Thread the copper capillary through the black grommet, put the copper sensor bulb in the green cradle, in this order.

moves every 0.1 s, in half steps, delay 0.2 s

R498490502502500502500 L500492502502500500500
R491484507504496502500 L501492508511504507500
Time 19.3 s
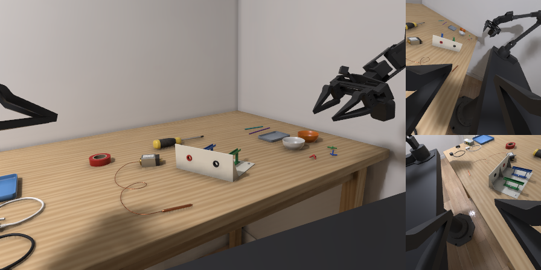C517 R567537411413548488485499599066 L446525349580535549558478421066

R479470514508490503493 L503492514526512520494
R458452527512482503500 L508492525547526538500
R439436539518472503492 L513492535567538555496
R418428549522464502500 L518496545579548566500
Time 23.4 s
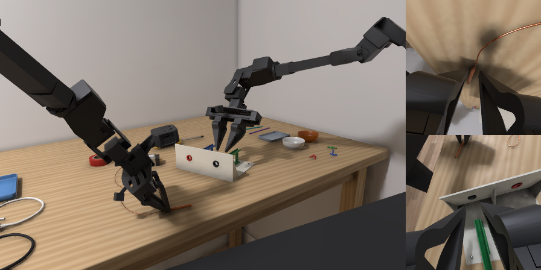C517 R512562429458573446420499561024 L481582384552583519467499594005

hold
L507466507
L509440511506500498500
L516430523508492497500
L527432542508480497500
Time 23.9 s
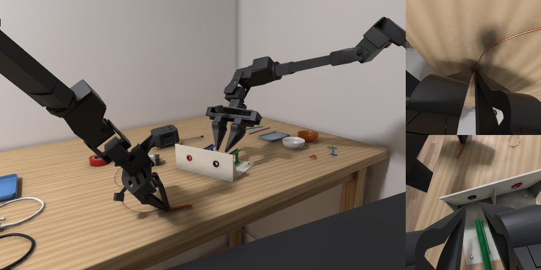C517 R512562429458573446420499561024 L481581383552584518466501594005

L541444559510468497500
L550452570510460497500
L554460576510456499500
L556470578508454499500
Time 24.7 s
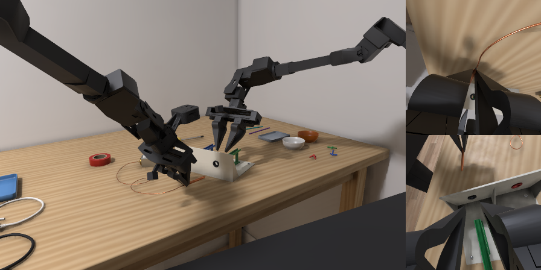C517 R512562429458573446420499561024 L493574399539584538428502570004

L532474548508476501500
L519476533
hold
hold
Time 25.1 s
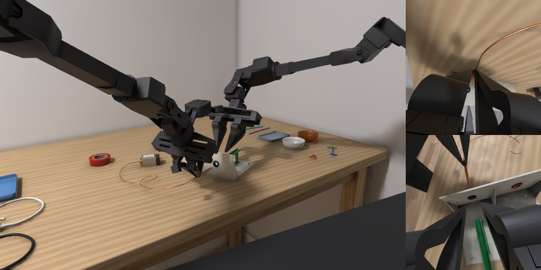C517 R512562429458573446420499561024 L498573406531584545418500557004

hold
L509478517504498498500
L514478521504496498500
L518476525506494498500
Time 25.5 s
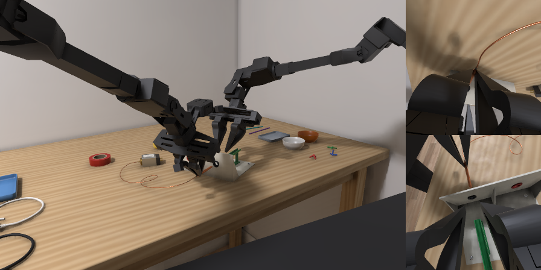C517 R512562429458573446420499561024 L498573407530584546417499556004

L520476524506494498500
hold
hold
L509478511
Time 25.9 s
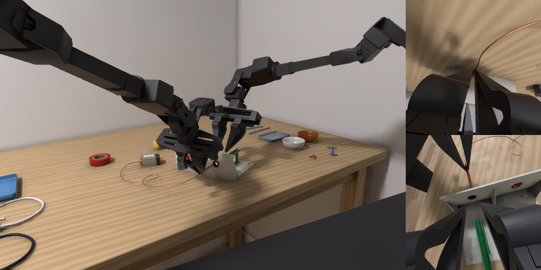C517 R512562429458573446420499561024 L500573409529583547416500554004

hold
R494486500
R492494501 L511480511
R492502499500500504497 L515480513
R492508497 L517480517
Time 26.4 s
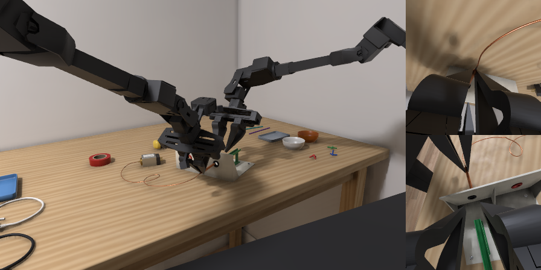C517 R512563429458573446420499561024 L500573409529583547416499554004

R492510495500500506500 L520478521
R491512493 L520478528
R491512493498500506500 L523478532
R491510493 L525478536
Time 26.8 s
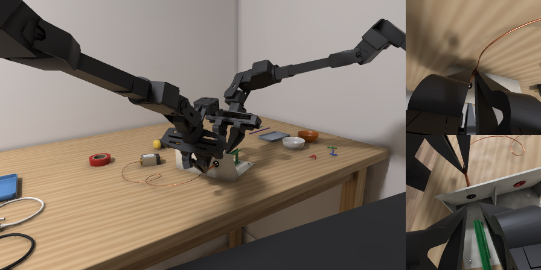C517 R511566429457572446420498561021 L502573411529583547416499554004

R492508495498498506500 L525476538
R494502496 L527476538
R494498496 L525476534
R494492498 L520476526
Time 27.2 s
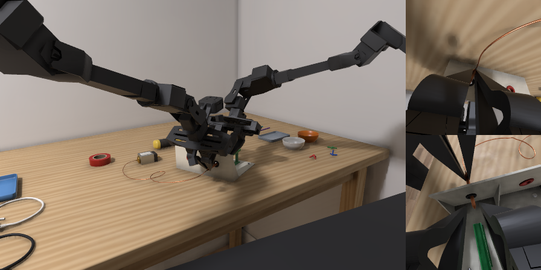C517 R511569428457571444420498560021 L505573416529583547416499553004

hold
R494490498502500504479
hold
hold
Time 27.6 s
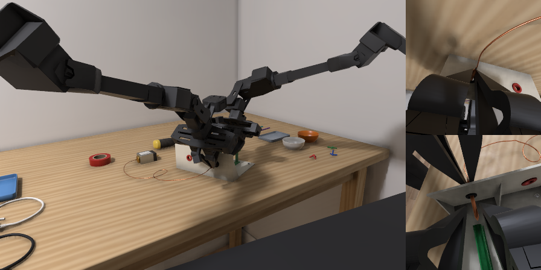C517 R511569428456571444420498560021 L507573418529583547416499554004

R496488498500500502500
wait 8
L505468508
hold
hold
L505468508506500496500
hold
hold
hold
hold
hold
L505468508506500496512
hold
hold
hold
hold
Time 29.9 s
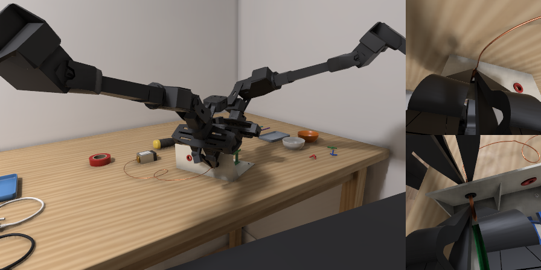C517 R511569428456571445420497560004 L507573418529584547416499554004

hold
L496460502504510498504
L479446494502528498500
L456440481504552500504
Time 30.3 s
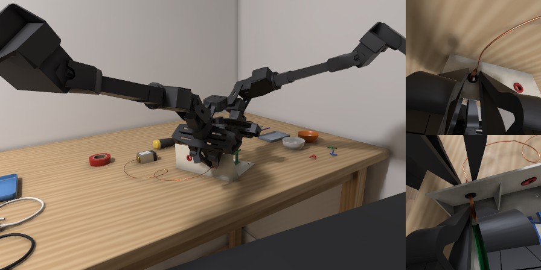C517 R511569428456571445420497560004 L507574417530584545418499557020

L436430473508574501500
L425432470514586501500
L427448464518592501500
R496488498 L437468465516582501500
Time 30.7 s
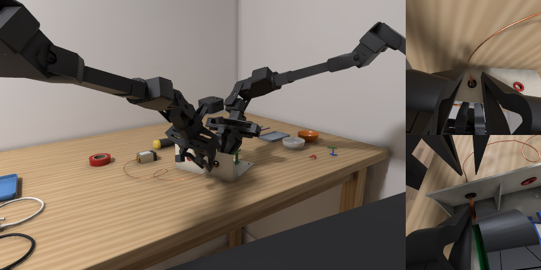C517 R511569428456571445420498560004 L499572412541585532446495584025

L452490474512564499500
L479498486508540499497
L508494497508522497500
L520494504
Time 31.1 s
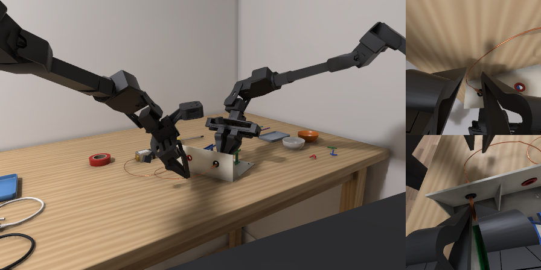C517 R511569428456571445420498560004 L490574407550585518484488598022

L519494509506504496500
L517484511506502496479
hold
hold
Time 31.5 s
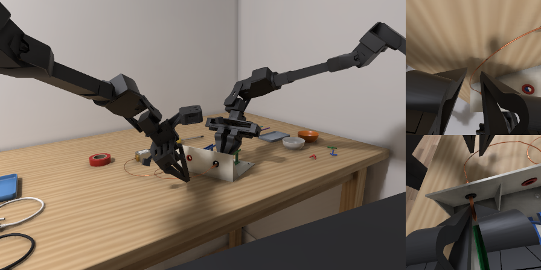C517 R511569428456571445420498560004 L492576406551585516489488599000

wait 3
R496486502 L507466509506488498500
R496484502502500504500 L507456507504478498500
R496482504 L508454503504468498500
R496480506500502504500 L510444501504466498500
